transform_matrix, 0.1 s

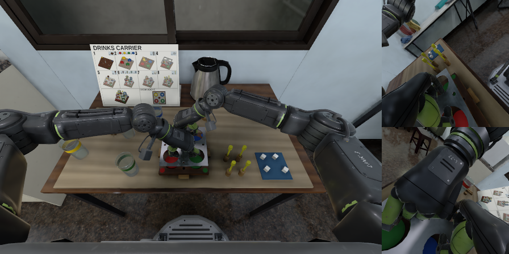R 458 27 76, -1 0 -100, 3 100 0, 18, tips 17 24 107, 17 69 108, 6 45 63, -10 43 57, -22 41 51. L 361 26 76, -1 0 -100, 2 100 0, 18, tips 17 -24 107, 17 -69 108, 6 -45 63, -11 -43 56, -22 -41 51. Base. Head 0 52. Camera 99 0 586, 62 0 -78, 0 -100 0
right matrix: -0.999 0.032 -0.007 0.458 0.032 0.999 0.004 0.027 0.007 0.004 -1.000 0.076; gripper: 0.018; thumb: 0.017 0.024 0.107; index: 0.017 0.069 0.108; middle: 0.006 0.045 0.063; ring: -0.010 0.043 0.057; little: -0.022 0.041 0.051
left matrix: -1.000 0.024 -0.010 0.361 0.024 1.000 -0.001 0.026 0.010 -0.001 -1.000 0.076; gripper: 0.018; thumb: 0.017 -0.024 0.107; index: 0.017 -0.069 0.108; middle: 0.006 -0.045 0.063; ring: -0.011 -0.043 0.056; little: -0.022 -0.041 0.051
base: 0.000 0.000 0.000
head: -0.001 0.900

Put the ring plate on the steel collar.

right matrix: -0.999 0.032 -0.006 0.458 0.032 0.999 0.004 0.027 0.006 0.004 -1.000 0.070; gripper: 0.003; thumb: 0.018 0.033 0.104; index: 0.018 0.061 0.105; middle: 0.006 0.045 0.064; little: -0.022 0.042 0.051
left matrix: -1.000 0.026 -0.009 0.361 0.026 1.000 -0.001 0.027 0.009 -0.001 -1.000 0.069; gripper: 0.003; thumb: 0.016 -0.033 0.104; index: 0.018 -0.062 0.105
